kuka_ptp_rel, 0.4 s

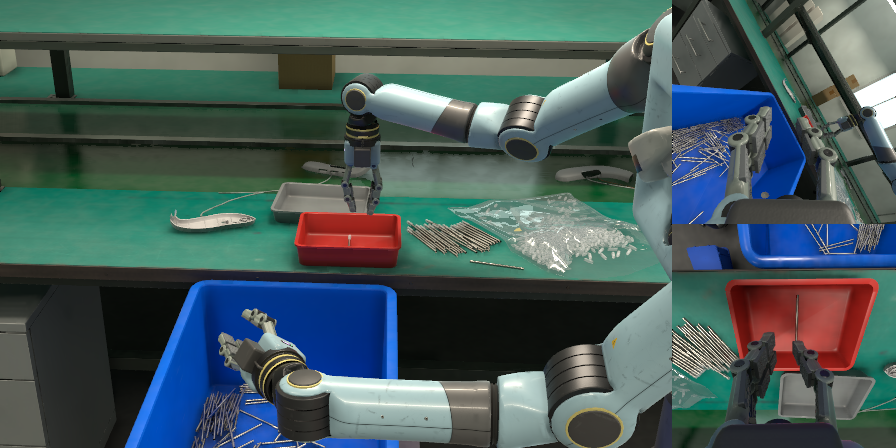R joints 36 40 58 33 -98 -112, 491 -588 102, 0 0 -100, 100 3 0, 22. L joints 31 -8 58 76 -58 -36, 641 -35 161, 46 -88 -12, -49 -37 79, 32. Torso joints 464. Camera 457 991 822, 5 -90 -43, -100 -5 0

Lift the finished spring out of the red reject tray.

R: PTP_REL {A1 0.24, A2 0.10, A3 0.28, A4 0.09, A5 -0.30, A6 0.11}
L: PTP_REL {A1 -0.15, A2 -0.11, A3 1.22, A4 -0.65, A5 -0.21, A6 1.00}
SET_torso({t1 -10.1})
